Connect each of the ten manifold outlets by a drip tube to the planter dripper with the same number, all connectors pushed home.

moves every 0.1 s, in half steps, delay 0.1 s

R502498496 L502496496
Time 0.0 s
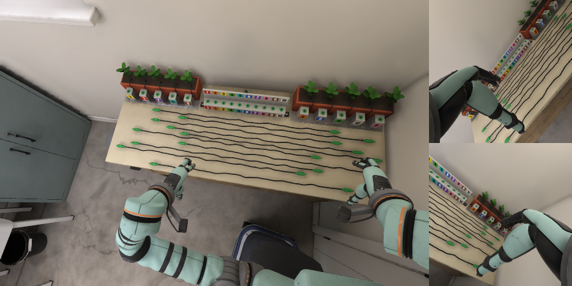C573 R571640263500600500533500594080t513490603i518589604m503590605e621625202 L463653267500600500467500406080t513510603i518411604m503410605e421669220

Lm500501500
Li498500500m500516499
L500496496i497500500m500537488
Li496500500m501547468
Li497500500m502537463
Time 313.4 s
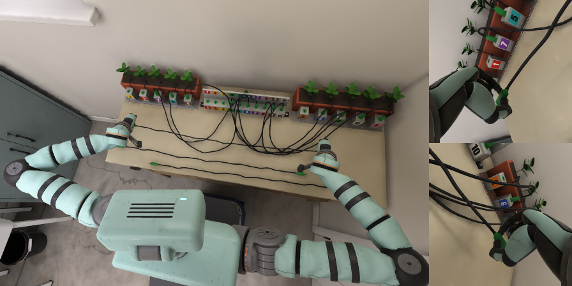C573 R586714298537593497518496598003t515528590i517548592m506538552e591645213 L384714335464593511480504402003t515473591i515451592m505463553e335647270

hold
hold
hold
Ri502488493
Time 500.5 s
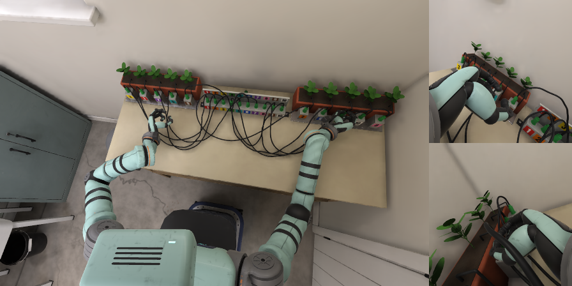C573 R611711341530526592595502469000t515530591i516546593m505536562e556719239 L435690337569539561568495427010t514477590i515444592m505464562e358706274

Rt500502499i500496498
R498496500t501509495i502490494m500500498
Rt502513492i503485491m500500497
Rt502515491i504484489
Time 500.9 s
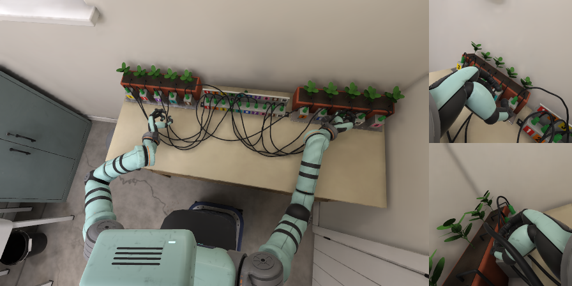C573 R611711341530526592595502469000t515531590i516545592m505536560e556718240 L435690337569539561568495427010t514477590i515444592m505464562e358706274

Rm500500497
Rt501511494i502488493
Rt500507497i501492496m500500497
hold
Rm500500497
Ri502492495
hold
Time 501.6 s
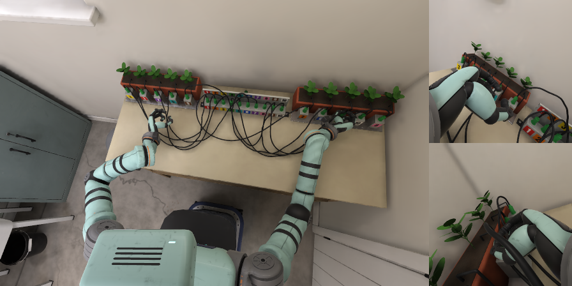C573 R611710341530526592595502469000t515531591i516545592m505536555e556718240 L434690337569539561568495427010t514477590i515444592m505464562e358706274

Rm500501498
hold
R500498502
R501502506t501508496i501491495m500501499
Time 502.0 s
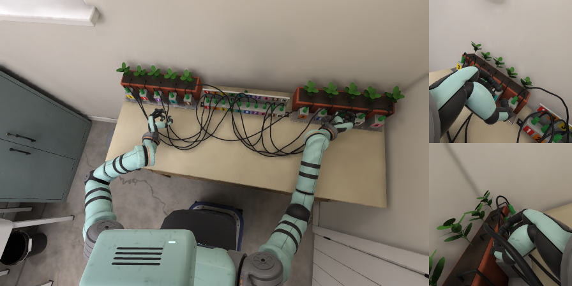C573 R611711341530526592595502469000t515531591i517545592m505537553e555718240 L434690337569539561568495427010t514477590i515444592m505464562e358706274

R501510506i501491494
R502518504t501510495i502489494
R500524502t501512494i503488492
R502528504t500513493i503487491
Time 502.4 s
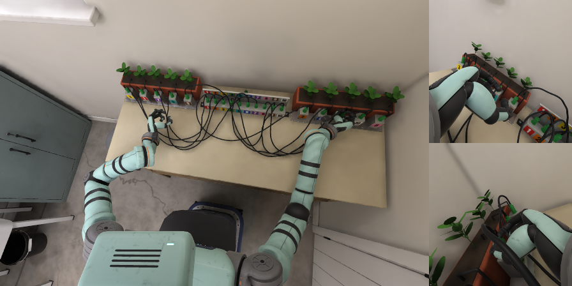C573 R611711342530525592595501469000t516531590i516545592m505538552e555718241 L434690337569539561568495427010t514477590i515444592m505464562e358706274

R506530505t500514492i503486490
R508532505t501515492i504485490
R506532503i503485490
R502528500
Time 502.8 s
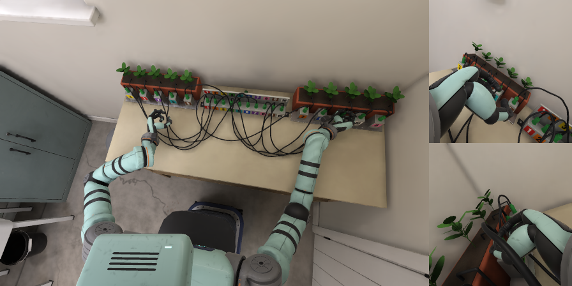C573 R611711342530525592595501469000t517531589i516545591m505538552e555717241 L434690336569539561568495427010t514477590i515444592m505464562e358706274

R500520500t500510495i502491494m500499502
R500510500t499500499i500502498m500500505
R500504500t498493502i499509500m500498507
R500498498t498491502i499510500m500499504
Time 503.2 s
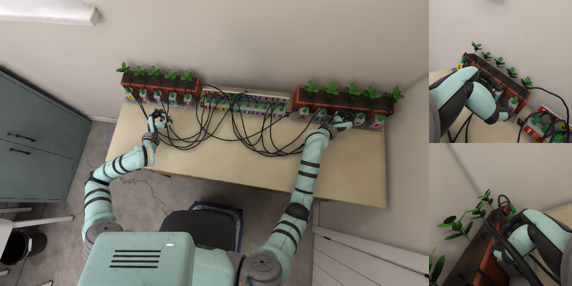C573 R611711342530526592595501469000t516530589i516547590m505537557e555718241 L434690337569539561568495427010t514477590i515444592m505464562e358706274

R500496496t498491502i498510502m500500502
R499492494t499496500i498507501m500500504
Rt500499500i500502501
Rt500501500i500499500
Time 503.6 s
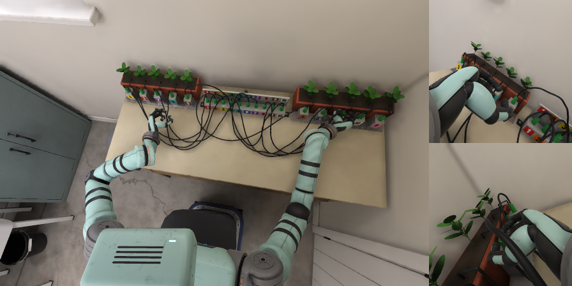C573 R611711342530526592595502469011t514522591i514557592m505536561e555718240 L434690337568539561568495427010t514477590i515444592m505464562e358706274

hold
hold
R500496498
hold
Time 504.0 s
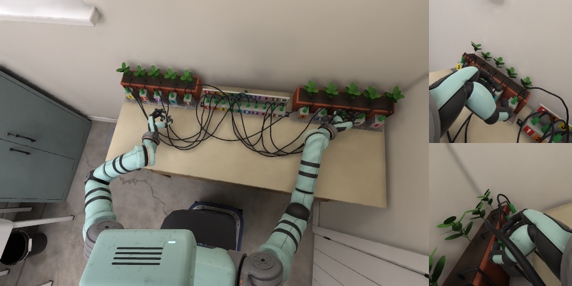C573 R611711342530526592595502469010t514523591i514556591m505536562e555718240 L434690337569539561568495427010t514477590i515444592m505464562e358706274

R499498492496500502500t499495500i499504500
R500500484483500504500
R500504480473500507500
R498508480469500511500i500502500
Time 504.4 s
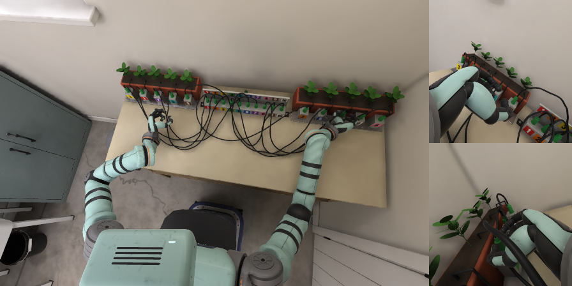C573 R611712339529537588595501468016t514519591i514559592m505536562e557717239 L434690337569539561568495427010t514477590i515444592m505464562e358706274

R498510484469500511500
R499510488469500511500
R501510492475500510500
R501508494485500505500
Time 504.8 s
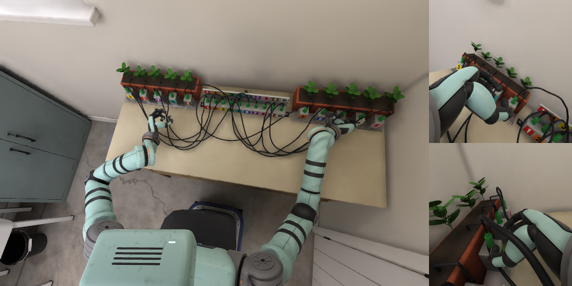C573 R611716336525558578595502468017t513519591i514560592m505536562e560714241 L434690337569539561568495427010t514477590i515444592m505464562e358706274

R500504496494500501500
hold
hold
R500500498
R502504500498500500500
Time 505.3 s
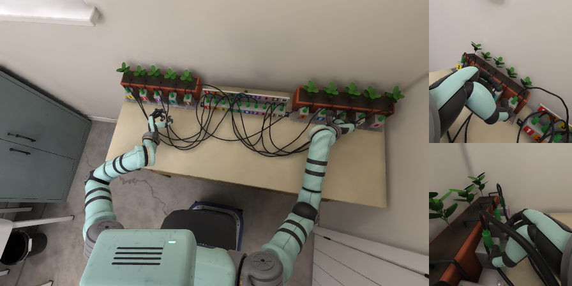C573 R611717336525560576595502468017t513519591i514560592m505536562e560713241 L434690337569539561568495427010t514477590i515444592m505464562e358706274

R502504504
R501502508
R501498510t501500500
R501498512
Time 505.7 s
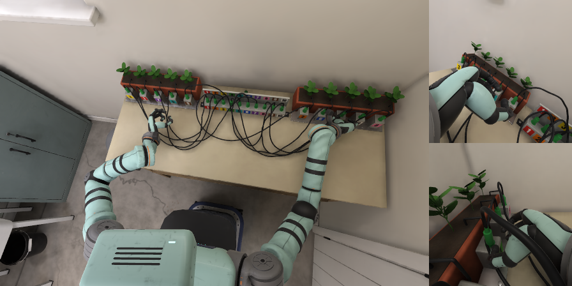C573 R612718337525561575595501468017t513518591i514560592m505536562e560712243 L434690337569539561568495427010t514477590i515444592m505464562e358706274

R501498514
R499498512
R499498512
R499498510
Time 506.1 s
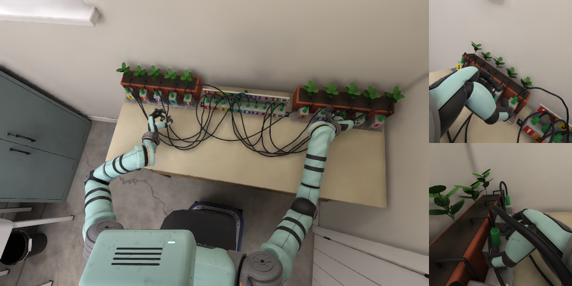C573 R612718341525561575595501468017t514518591i514560592m505536562e559711246 L434690337569539561568495427010t514477590i515444592m505464562e358706274

R499496508
R497496506t499500500
hold
hold
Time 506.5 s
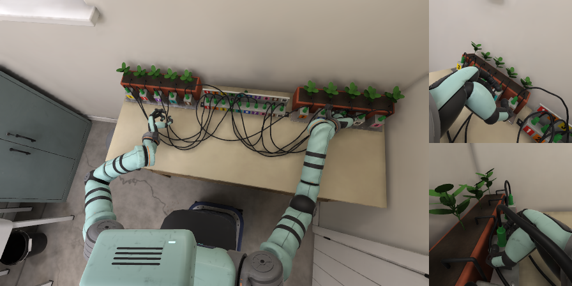C573 R612718342525561575595501468017t514519591i514560592m505536562e558710247 L434690337569539561568495427010t514477590i515444592m505464562e358706274

hold
R498492500
R498486500502500500500
R498482496504500498500
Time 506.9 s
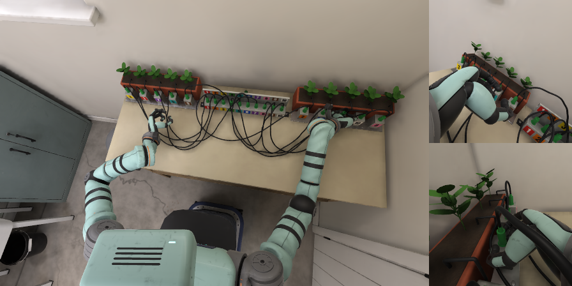C573 R612717343525560576595502468017t514519590i514560592m505536562e558710247 L435690337569539561568495427010t514477590i515444592m505464562e358706274

R499480494504500498500
R499480494506500499500
R499482494508500497500
hold
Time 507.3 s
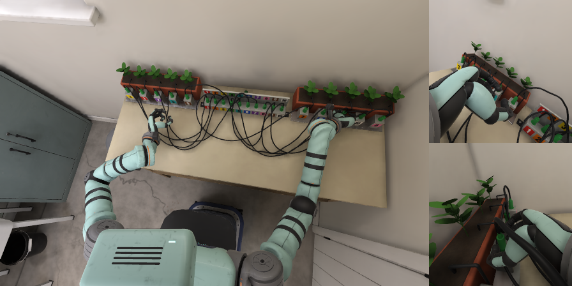C573 R611714342525557578595501468017t514519590i514560592m505536562e559711246 L434690337569539561568495427010t514477590i515444592m505464562e358706274

R498494498
hold
hold
R499494490506500499500
R498492482510500497500
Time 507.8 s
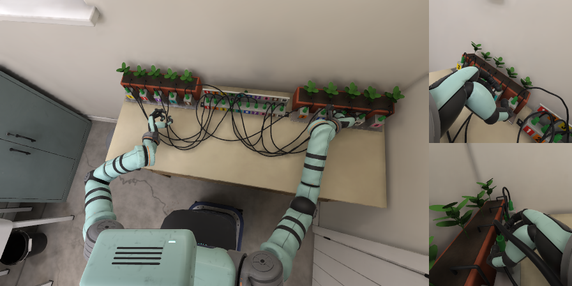C573 R611713341526554580595501468017t514519590i514560592m505536562e559711245 L434690337569539561568495427010t514477590i515444592m505464562e358706274

R498494478517500496500
R496494476521500494500
R496494480519500494500
R498494484515500495500
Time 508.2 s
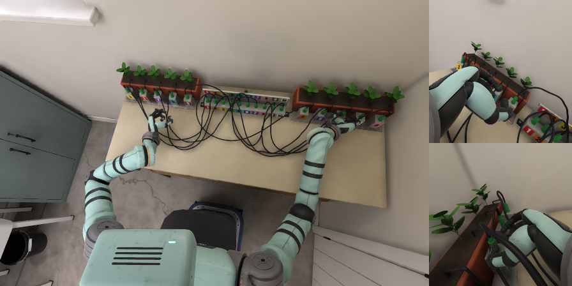C573 R611712337528543586595502469017t514519590i514560592m505536562e558717238 L434690337569539561568495427010t514477590i515444592m505464562e358706274

hold
R498496496
hold
hold
R497496506508502497500t501503500i500497500
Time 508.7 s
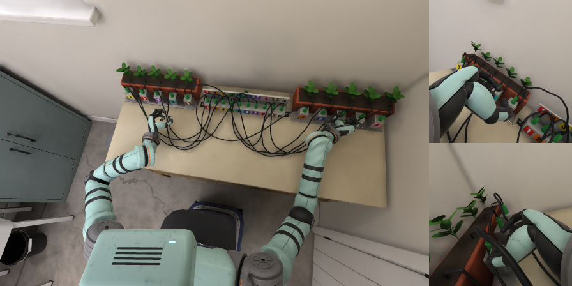C573 R611712336528540587595502469017t514519590i514560592m505536562e558718237 L434690337569539561568495427010t514477590i515444592m505464562e358706274

R495494514515502493500t500502499i500498499
R496492516517500492500t501507498i501493498m500500498
R498492516517500494500t500503500i500497500m500501500
R499496508510500497500t501504499i501495499m500500499
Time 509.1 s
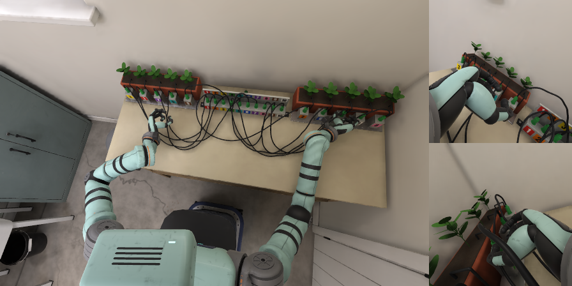C573 R611711339530529591595501468011t514523589i515556590m505536562e555719239 L434690337569539561568495427010t514477590i515444592m505464562e358706274

Rt500498501i500501501m500500501
R498496498t500500499i500497500
Rt500499501i500502501
hold
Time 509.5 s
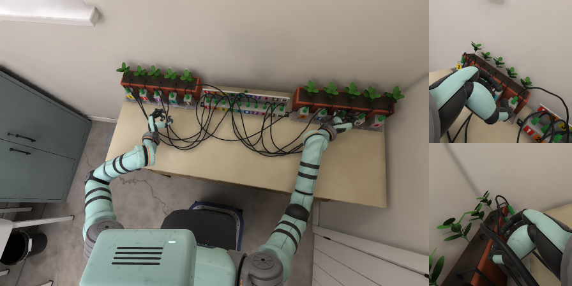C573 R610711340531526592595501468009t514523589i515554591m505536562e555719239 L434690337569539561568495427010t514477590i515444592m505464562e358706274

hold
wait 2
R502496500
R504496502
R502494504
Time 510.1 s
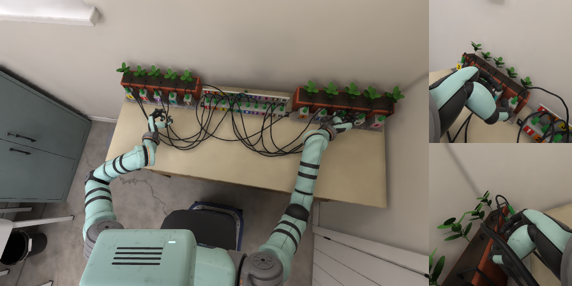C573 R611711341531526591595501468010t514523590i515556591m505537562e555719240 L434690337569539561568495427010t514477590i515444592m505464562e358706274

hold
R500496500
Rt500503500i500497500
Rt500505500i500495500
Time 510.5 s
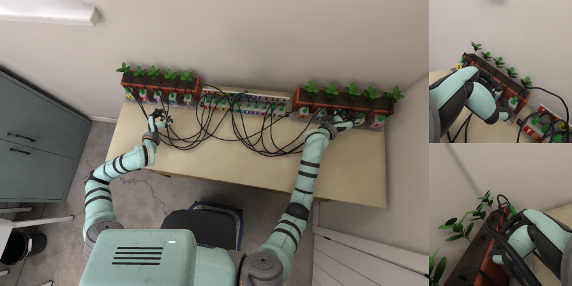C573 R611710341531526591595501468010t514523590i515556591m505537562e555718241 L434690337569539561568495427010t514477590i515444592m505464562e358706274

hold
Ri500495500
Ri500495500
Rt500501500i500495500
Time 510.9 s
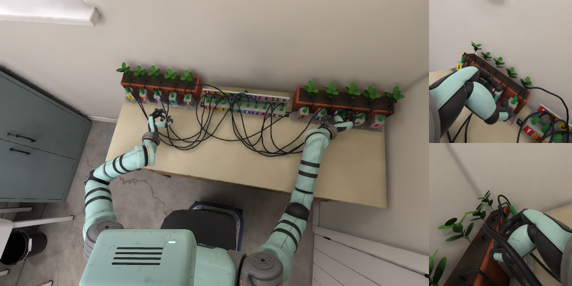C573 R611710341531526591595501468003t515528591i515550592m505537562e555718241 L434690337569539561568495427010t514477590i515444592m505464562e358706274

Rt500501500i501495500
Rt500503500i501495500
Rt500504500i501495500
Rt500500499i500499499
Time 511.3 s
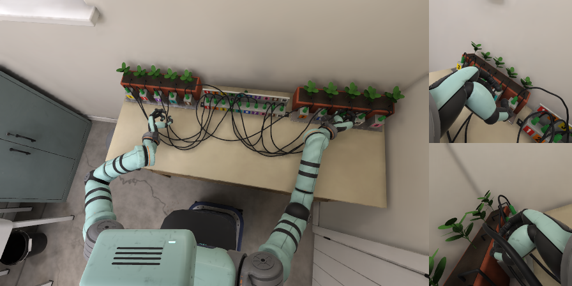C573 R611710341531526591595501468000t515529591i516546592m505537562e555718240 L434690337569539561568495427010t514477590i515444592m505464562e358706274

Rt501507497i501493496m500500499
Rt501513493i502488492m500500497
Rt502516491i503485490
Rm500500497
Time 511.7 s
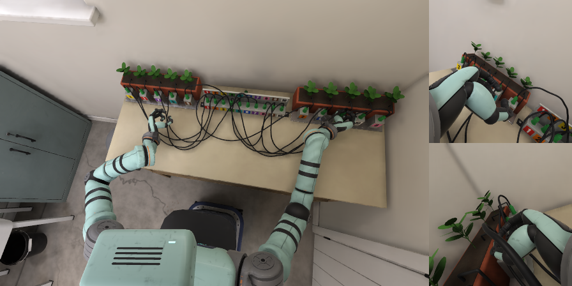C573 R611710341531526591595501468000t515531590i516544592m505537561e555718241 L434690337569539561568495427010t514477590i515444592m505464562e358706274

Rm500500497
hold
Rm500500497
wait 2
Rm500500498
hold
R500500500
R500502500m500501498
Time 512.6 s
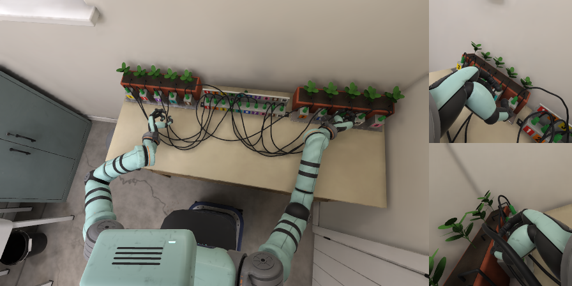C573 R611710342531526592595501468000t515531590i516544592m505537554e555718241 L434690337569539561568495427010t514477590i515444592m505464562e358706274

R500510500
R502518502
R502524502
R502528502
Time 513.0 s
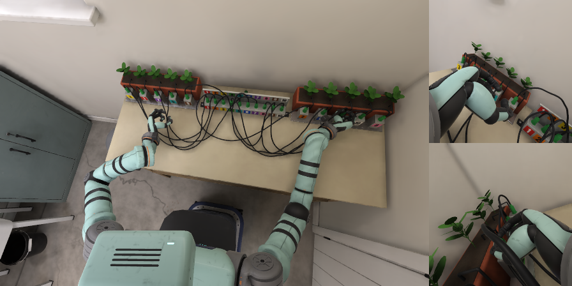C573 R611711342531526592595501468000t515531590i516544592m505538553e554718241 L434690337569539561568495427010t514477590i515444592m505464562e358706274

R506526503
R508528505
R506526503
R504524498
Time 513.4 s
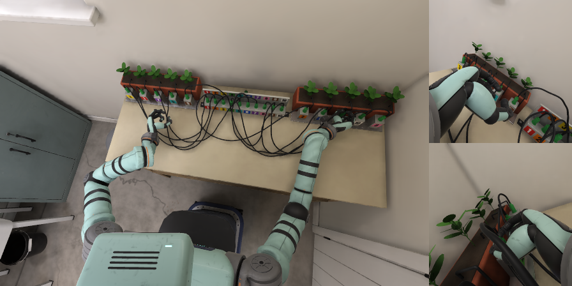C573 R611712342531525592595500468000t516531589i516544591m505538553e554718242 L434690336569539561568495427010t514477590i515444592m505464562e358706274

R502514498t500510495i502491494m500500502
R500504498t499500499i500502499m500500505
R500498498t498493501i499510500m500498506
R500494498t498492502i499511501m500499507
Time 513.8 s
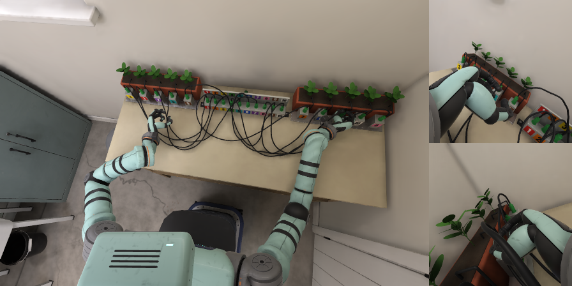C573 R611712342530527591595501468000t516530589i516546591m505537556e555718241 L434690337569539561568495427010t514477590i515444592m505464562e358706274

R500490496t498492502i498511501
R499488492t499497501m500500504
Ri499504500
Rm500500501
